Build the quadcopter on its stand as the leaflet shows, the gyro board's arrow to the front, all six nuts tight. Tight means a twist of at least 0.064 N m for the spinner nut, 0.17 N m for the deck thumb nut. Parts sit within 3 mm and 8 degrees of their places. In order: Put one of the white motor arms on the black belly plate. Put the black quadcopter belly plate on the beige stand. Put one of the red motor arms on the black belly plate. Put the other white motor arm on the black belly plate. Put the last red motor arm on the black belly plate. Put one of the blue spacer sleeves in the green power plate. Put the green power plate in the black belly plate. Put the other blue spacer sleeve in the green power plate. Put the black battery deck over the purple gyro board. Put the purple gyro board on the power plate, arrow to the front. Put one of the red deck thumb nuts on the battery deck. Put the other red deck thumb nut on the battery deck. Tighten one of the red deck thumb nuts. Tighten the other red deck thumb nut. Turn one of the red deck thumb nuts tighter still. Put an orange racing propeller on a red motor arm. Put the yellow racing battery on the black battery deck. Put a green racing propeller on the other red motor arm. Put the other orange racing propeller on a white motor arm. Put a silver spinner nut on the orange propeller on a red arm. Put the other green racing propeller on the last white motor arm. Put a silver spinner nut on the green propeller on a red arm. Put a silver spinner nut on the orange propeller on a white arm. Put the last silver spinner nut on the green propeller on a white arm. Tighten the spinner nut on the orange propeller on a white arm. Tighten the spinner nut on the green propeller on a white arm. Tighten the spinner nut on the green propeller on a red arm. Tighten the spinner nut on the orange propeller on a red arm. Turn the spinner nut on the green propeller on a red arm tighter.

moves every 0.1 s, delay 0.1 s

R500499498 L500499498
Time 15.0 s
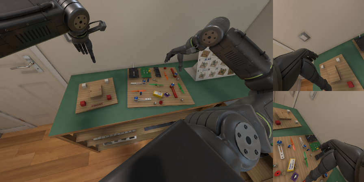C551 R547577353500600500446500584081t513490603i518589604m503589605r489590602l476588586e611566289 L444563349500600500554500416080t513510603i518411604m503410605r489410602l476412586e417527264 E467550

E510500
E536500
E569500
E595500
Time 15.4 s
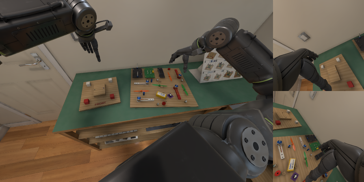C551 R563577346500600500456500590081t513490603i518589604m503589605r489590602l476588586e618566274 L460563355500600500543500410080t513510603i518411604m503410605r489410602l476412586e422527274 E474550

E605499
R499499499 E593499
E564500
hold
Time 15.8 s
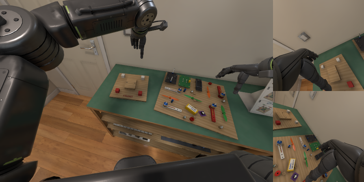C550 R604577311500600500495500600081t513490603i518589604m503589605r489590602l476588586e626566224 L513563360500600500504500400080t513510603i518411604m503410605r489410602l476412586e446527300 E497550

hold
hold
hold
hold
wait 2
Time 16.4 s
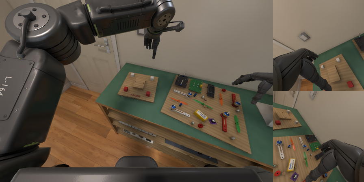C551 R607577306500600500500500600081t513490603i518589604m503589605r489590602l476588586e626566218 L519563359500600500500500400080t513510603i518411604m503410605r489410602l476412586e450527303 E500550

hold
R498500500
R496502501500500501500
R494504502501499502500e500505503
R493505504501499503500e500508505
R491507506501498504500e500510507
R489508508501498505500e500510509
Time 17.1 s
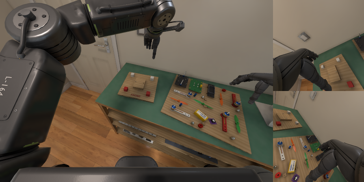C551 R606579308497600500499500600081t513490603i518589604m503589605r489590602l476588586e626568219 L519563359500600500500500400080t513510603i518411604m503410605r489410602l476412586e450527303 E500550

R486509509501497505500e500511510
R483510511501497506500e500512512
R481510513502496506500e500511513
R478511514502495507500e499512516
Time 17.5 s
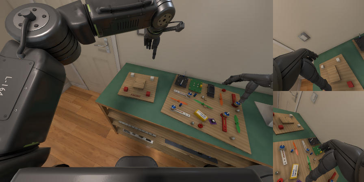C551 R601583311491600501496499600081t513490603i518589604m503589605r489590602l476588586e626572223 L519563359500600500500500400080t513510603i518411604m503410605r489410602l476412586e450527303 E500550

R475510515502494507500e499512518
R472510517502494507500e499511520
R469509518502493506500e499511522
R466508518502493506500e498509525
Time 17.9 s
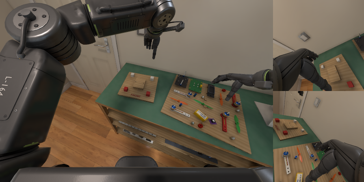C551 R591587318482598502488496599081t513490603i518589604m503590605r489590602l476588586e626576230 L519563359500600500500500400080t513510603i518411604m503410605r489410602l476412586e450527303 E500550

R464507517502492505500e497507528
R463506517502491504500e497505528
R463505516501491503500e497503529
R463504515501491502500e497499529
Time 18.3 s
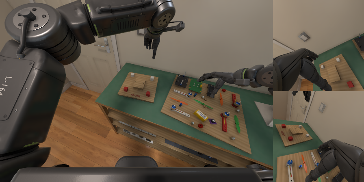C551 R580589324478597501479494598081t513490603i518589604m503590605r489590602l476588586e625577240 L519563359500600500500500400080t513510603i518411604m503410605r489410602l476412586e450527303 E500550

R464504514501492501500e497496528
R465503512502492500500e497493526
R468503511502492499500e498490523
R471503509502493498500e497486523
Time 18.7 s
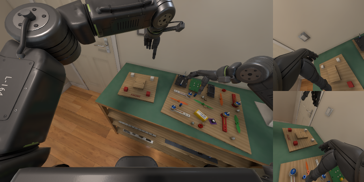C551 R568591329477597500470493595081t513490603i518589604m503590605r489590602l476588586e624575249 L519563359500600500500500400080t513510603i518411604m503410605r489410602l476412586e450527302 E500550

R475504508501494497500e499483519
R479504507501495496500e499482517
R484504506501496496500e498479516
R489504505501497495500e499480512
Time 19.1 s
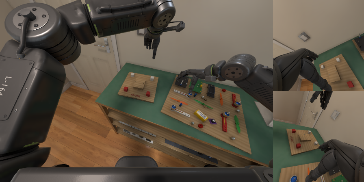C551 R559593332482598499462494592081t513490603i518589604m503590605r489590602l476588586e624568255 L519563359500600500500500400080t513510603i518411604m503410605r489410602l476412586e450527302 E500550

R494504504501498495500e500479508
R498504503500499494500e500479507
R501505502500499494500e500479506
R503504502500500494500e500482504
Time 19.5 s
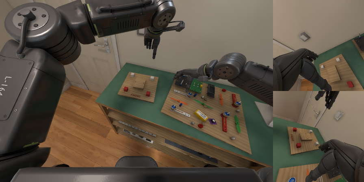C551 R558595334488599499460496592081t513490603i518589604m503590605r489590602l476588586e623561258 L519563359500600500500500400080t513510603i518411604m503410605r489410602l476412586e450527302 E500550

R506504501500501495500e500482501 Le501499500
R508504501500502495500e500484499
R510503501501502496500e500485497
R510503500501502496500e500487497
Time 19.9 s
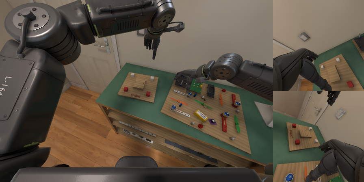C551 R561597335494600499461499592081t513490603i518589604m503590605r489590602l476588586e623556258 L519563359500600500500500400080t513510603i518411604m503410605r489410602l476412586e450526302 E500550

R510502500501502496500e500487497
R510502500500503497500e500488497
R509501500500503497500e500491498
R508500499e499493499
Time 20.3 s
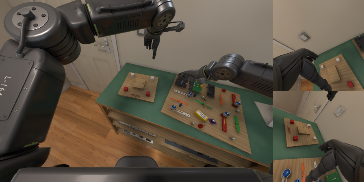C551 R565598335498600500463499593081t513490603i518589604m503590605r489590602l476588586e624551256 L519563359500600500500500400080t513510603i518411604m503410605r489410602l476412586e450526302 E500550

R506500499e500494498
R504500499500501499500
R502500499
hold
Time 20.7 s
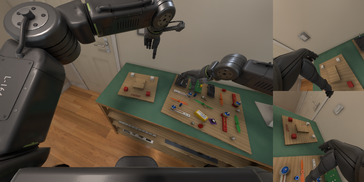C551 R568598335499600500465500594081t513490603i518589604m503590605r489590602l476588586e624550255 L519563359500600500500500400080t513510603i518411604m503410605r489410602l476412586e450526302 E500550

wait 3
R499499498
R498498497
hold
hold
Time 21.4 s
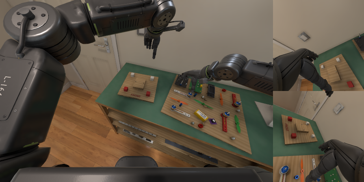C551 R567598335500600500465500594081t513490603i518589604m503590605r489590602l476588586e624550255 L519563359500600500500500400080t513510603i518411604m503410605r489410602l476412586e450526302 E500550

hold
B500500499
B503496491
B507489476
B511481459
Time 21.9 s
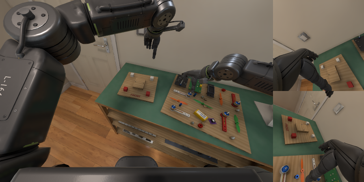C550 R568597335500600500465500594081t513490603i518589604m503590605r489590602l476588586e627550255 L519562359500600500500500400080t513510603i518411604m503410605r489410602l476412586e454526304 E500550

B515474446
B517470438
B518468434
B517469435
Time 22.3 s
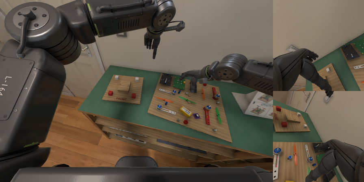C551 R568598335500600500465500594081t513490603i518589604m503590605r489590602l476588586e627550252 L519563359500600500500500400080t513510603i518411604m503410605r489410602l476412586e454526304 E500550

B515473441
B513478452
B509485467
B504493485
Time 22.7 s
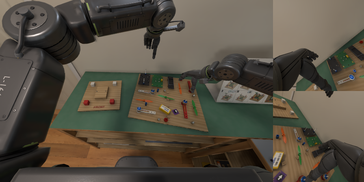C551 R567598335499600500465500594081t513490603i518589604m503590605r489590602l476588586e622550255 L518563359499600500500500400080t513510603i518411604m503410605r489410602l476412586e448526302 E500550

hold
hold
hold
hold
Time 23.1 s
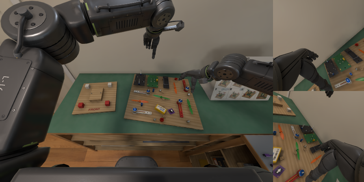C551 R567597335500600500465500594081t513490603i518589604m503590605r489590602l476588586e624550255 L519562359500600500500500400080t513510603i518411604m503410605r489410602l476412586e450526302 E500550

hold
hold
hold
hold
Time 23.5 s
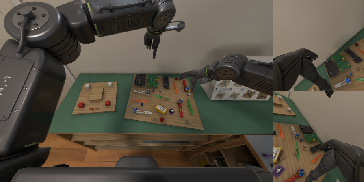C551 R567598335500600500465500594081t513490603i518589604m503590605r489590602l476588586e623550255 L519563359499600500500500400080t513510603i518411604m503410605r489410602l476412586e450526302 E500550

hold
Rr500496501
Ri501500500m501500500r500476499l501487505
Ri502500500r501449481l504461502
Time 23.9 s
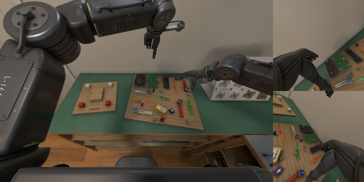C551 R567598335500600500465500594081t513490603i518589604m504589605r489582603l477585587e624550255 L519563359500600500500500400080t513510603i518411604m503410605r489410602l476412586e450526302 E500550

Rm502500500r502450459l506447481
Rr503471456l505460461
Rl503483465
Rl501499483
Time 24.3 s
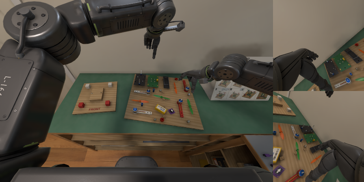C551 R567597335500600500465500594081t513490603i520589604m505589605r492533561l482531562e624550255 L519563359500600500500500400080t513510603i518411604m503410605r489410602l476412586e450526302 E500550

hold
Rr500500499l501500498
Lr500504501
Li501500500m501500500r500524499l501513505
Rl500500499 Li502500500r501551481l504539502
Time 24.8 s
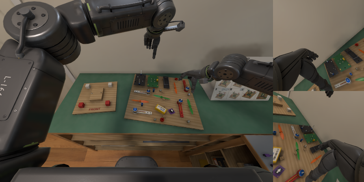C551 R567598335500600500465500594081t513489603i520589604m505589605r491533556l483532552e624550255 L519563359500600500500500400080t513510603i518411604m503410605r489413603l476412586e450526302 E500550

Lm502500500r502550460l506553481
Lr503529456l505540461
Ll502517465
Rl500501499 Ll501501483
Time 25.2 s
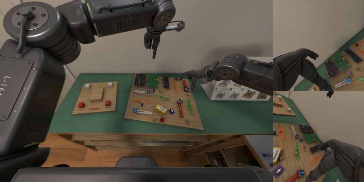C551 R567598335500600500465500594081t513489603i520589604m505589605r491533556l482532551e624550255 L519563359500600500500500400080t513510603i520411604m505410605r492467561l482469562e450526302 E500550

Ll500499494
L496501497r500500499l500499497
L487504494l500499498e488495498
R496500500500501500500t500504501i500493501m500496500 L475509490500501500500e475488495
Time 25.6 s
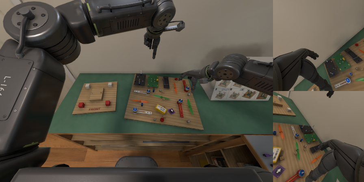C551 R567598335500600500465500594081t513489603i520589604m505589605r491533556l482533550e624550255 L519563359500600500500500400080t513511603i520411604m505410605r492466556l482467551e448526302 E500550

R487501504500503500500t500510501i500487501m500490500 L460514486500502500500e461480489
R474503509501506500500t500511501i500486501m500488500 L449519481e453475482
R459506515501509500500t500513500i500489500m500488500 L442522479499502500500e449477478
R448508519501512500500t500512500i500489500m500488500 L439523478499502500500e446487479
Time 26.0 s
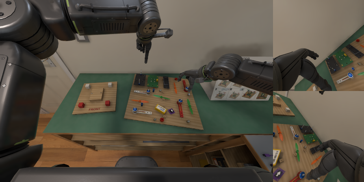C551 R562598337499600500470500595065t513500605i520575606m505579605r491533556l482533550e621547263 L505568354499600501498501400080t513511603i520411604m505410605r492466556l482467550e433518297 E500550

R441509523501514500500t500512500i500489500m500488500 L439524478499503500500e444498481
R438510524502515500500t500513500i500490500m500488500 L439524477e441510483
R437510524502516500500t500504500i500495500m500495500 L439524477499502500500
R437510524502516500500t500503500i500497500m500495500 L439524477499502500500
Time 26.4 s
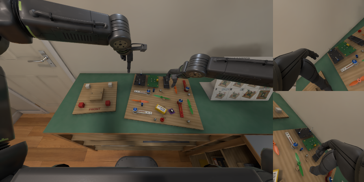C551 R540603346500600501488499599035t513515605i520562606m505564605r491533556l482533550e606542283 L482578346500600501494501400080t513511603i520411604m505410605r492466556l482467550e413519290 E500550

R437510524502515500500t500503500 L439524477499503500500
R438514523502515500500t500508499i500495499m500496499r500500499e434505546 L440524477
R442522522502514500500t500501500i500499500m500499500r500501500e434510539 L440524477499503501500
R451533519502512500500t500501500 L440524478
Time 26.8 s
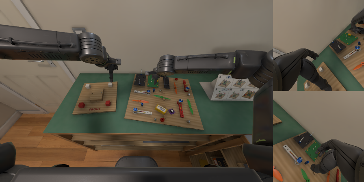C551 R522607354501600501504499600028t513519604i520559605m505560605r491533555l482533550e585543300 L464585339501600500492500400080t513511603i520411604m505410605r492466556l482467550e393528279 E500550

R465544513502509500500t500499500i500502500 L440524478500503501500
R479549507 L441524478
R491543503 L442524477500502500500
R497531500e489518504 L443523477499502500500e468549444
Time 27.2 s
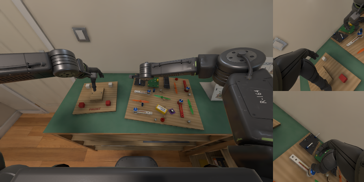C551 R510623359501600503514497599029t513519604i520560605m505561605r492534556l482533550e572553306 L441595331501600501488501401080t513511603i520411604m505410605r492466556l482467550e377542261 E500550

R501517499 L444523478499502501500
L448521480500502501500
L459516484500502501500
L472511488
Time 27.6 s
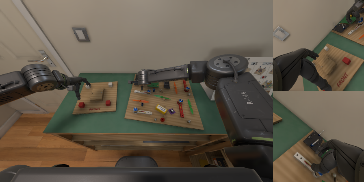C551 R510627359501600503514497599030t513519604i520560605m505561605r492534556l482533550e571555307 L424602325501600500486501401080t513511603i520411604m505410605r492466556l482467550e370557242 E500550

R502500499500501500500 L486506493
L495502497
hold
hold
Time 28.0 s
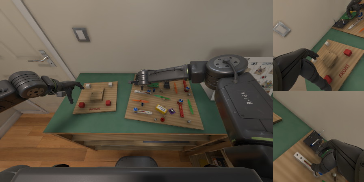C551 R510628359501600503515497599030t513519604i520560605m505561605r492534556l482533550e571555307 L418604323500600500485500401080t513511603i520411604m505410605r492466556l482467550e370559239 E500550

hold
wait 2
R503499500 L502498498
hold
hold
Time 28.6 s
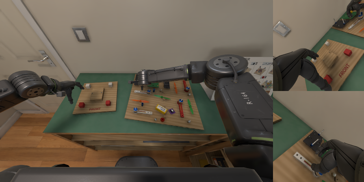C551 R510628359501600503515497599030t513519604i520560605m505561605r492534556l482533550e571555307 L418604323500600500485500401080t513511603i520411604m505410605r492466556l482467550e370559239 E500550

hold
hold
R502508499
R503516499
R504523499501500501500
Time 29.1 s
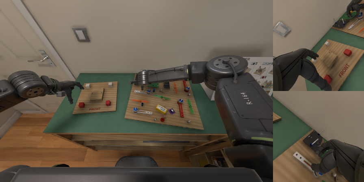C551 R511630359501600503515497599030t513519604i520560605m505561605r492534556l482533550e571556307 L419604323500600500485500401080t513511603i520411604m505410605r492466556l482467550e370559239 E500550

R503524499
R503522499
R501519498
R501516498
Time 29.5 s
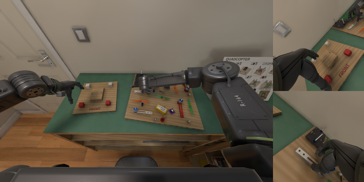C551 R511638359500600504515496599030t513519604i520560605m505561605r492534556l482533550e571562307 L419604323500600500485500401080t513511603i520411604m505410605r492466556l482467550e370559239 E500550

R501515498e494507501
R501510499e495504501
hold
hold
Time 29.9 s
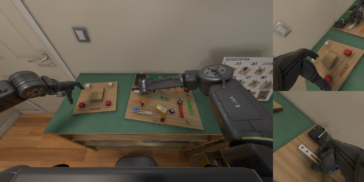C551 R511642359500600504515496599029t513519604i520560605m505561605r492534556l482533550e570563307 L419604323500600500485500401080t513511603i520411604m505410605r492466556l482467550e370559239 E500550

R501500499t500502500i500498500m500497500
Rt500507500i500492500m500491500
Rt500504500i500495500m500496500
Rt500506499i500498499m500498499r500500499l500500499
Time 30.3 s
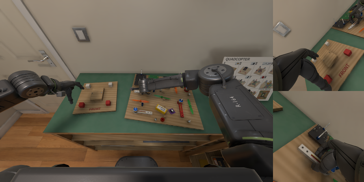C551 R511642359500600504515496599020t513522604i520555605m505555605r492534556l482533550e570563307 L419604323500600500485500401080t513511603i520411604m505410605r492466556l482467550e370559239 E500550

Rt501511498i500496499m500496498r500500497l500500498
Rt501514497i499495499m500494498l501500498
Rt501511497l501500498
Rt501510497i499495498m499495498r500500498l501501498
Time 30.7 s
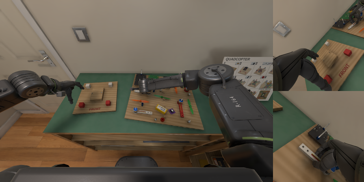C551 R511642359500600504515496599014t513527604i519554605m506554605r492534553l482533548e570563307 L419604323500600500485500401080t513511603i520411604m505410605r492466556l482467550e370559239 E500550

Rt501510497i500494498m499494498r500500498
Rr500500498l500500498
Rr500500498l500500498
hold
Rr500500498l500500498
hold
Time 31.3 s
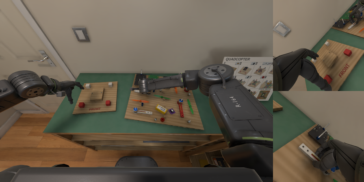C551 R511642359500600504515496599014t513527604i520554605m505553605r492534549l482534544e570563307 L419604323500600500485500401080t513511603i520411604m505410605r492466556l482467550e370559239 E500550

R501499499 L503499500t500497501i500505501m500503500
R501493499r500501498l500501499 L510500504501500500500t500492501i500511501m500508500
R501485499 L519500510502500500500t500488501i500514501m500512500
R501476499 L532500518504500500500t500488500i500512500m500512500
R501469500 L543501525506500499500t500489500i500511500m500512500
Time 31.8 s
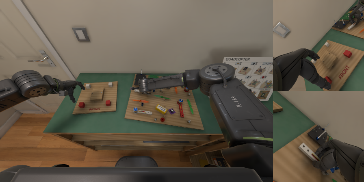C551 R511638359500600504515496599014t513527604i520553604m505553605r492535547l482535543e571561307 L424604326500600502485502401062t513499605i520425606m505422605r492466556l482467550e371556245 E500550

R501459499e505476499 L551501529507500499500t500488500i500511500m500512500
R502448499t500510497m500495498r500501499l500501500e508469497 L555502532507500499500t500487500i500510500m500512500
R506440496500497500500e515464493 L557501533507500499500t500494500i500505500m500505500e530479564
R513440492499494500500e524465488 L557502532508501498500t500496500i500503500m500505500e535485561
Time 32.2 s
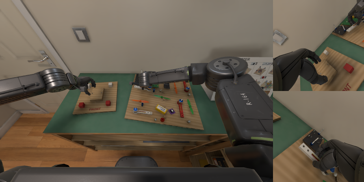C551 R511625359500600504515496599014t513527604i520553604m505553605r492535547l482535543e574552305 L439605336501600508485508401038t513487605i520437606m505435605r492466556l482467550e378548266 E500550

R525450486499488500500e538470481 L557501532508501498500t500501500m500501500
R536464480500483499500 L557501532508500498500t500490499i500506499m500506499r500500499l500500499
R544479476500479500500 L558501533508500499500t500499500i500501500m500502500r500500499
R547489475500477500500 L558501533508500499500t500491498i500504499m500505499
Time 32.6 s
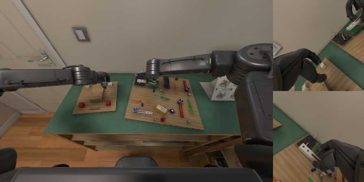C551 R520608354500600504500496600014t512527604i520553604m505553605r492536547l482535543e590543297 L458606348502599516485516402029t513482604i520441605m505439605r492466555l482467550e392545285 E500550

R547495474499477500500 L557502533508500499500t500502500i500497500m500499500r500500501l501500500e549506543
R546497474499477500500 L556502533508500498500r500500501e550507538
R545497474499477500500 L555502533508500498500e552509534
R546498474500477500500 L555502533509500498500e554510530
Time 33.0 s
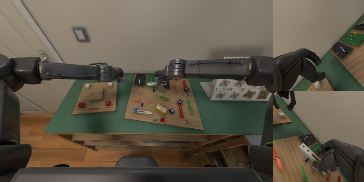C551 R537606345499600504470496595014t512527604i520553604m505553605r492536547l482535543e608544282 L480607361503597525485526404031t513482604i520439605m505439605r492466556l482467550e408547298 E500550

R546497474500477500500 L555503533509500498500
R546498474499477500500 L554507532508500499500
R545497474499477500500 L547518529507500499500
R545497475500477500500 L538529523506500499500
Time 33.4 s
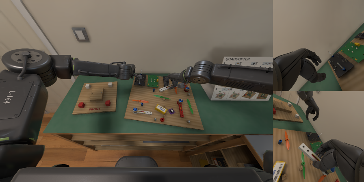C551 R551606337498600503448496585014t512527604i520553604m505553605r492536547l482535543e620548264 L497609372505594533485533407031t513483604i520438605m505439605r492466556l482467550e427552307 E500550

R544497475500477500500 L524532515e532527507
R544497475500477500500 L511528507
R542497475500477500500 L503517502
R540497476500478500500 L499508500
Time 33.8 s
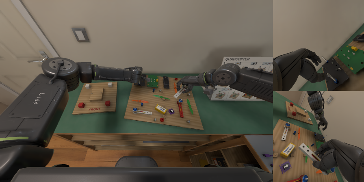C551 R567605329497600503427496568014t512527604i520553604m505553605r492536547l482535543e626554249 L505620377505593536486536408031t513483604i520438605m505439605r492466556l482467550e435560308 E500550

R533497480500482500500
R525498486499487500500
R514499492
Rt502511497i499495499
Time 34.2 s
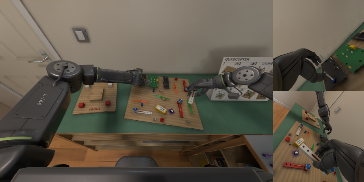C551 R578605323496600502415496552014t512527604i520553604m505553605r492536547l482535543e627557243 L505621378505593537486537408031t513483604i520438605m505439605r492466556l482467550e435561309 E500550

R501499498
hold
hold
hold
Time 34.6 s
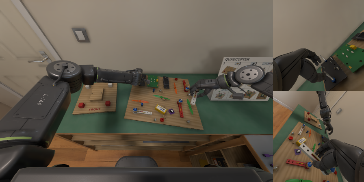C551 R579605322496600501414496551014t513527604i520554605m505553605r492536547l482535543e627557243 L505621378505593537486537408031t513483604i520438605m505439605r492466556l482467550e435561309 E500550

hold
R498499499 L497499499
hold
hold
R498499498
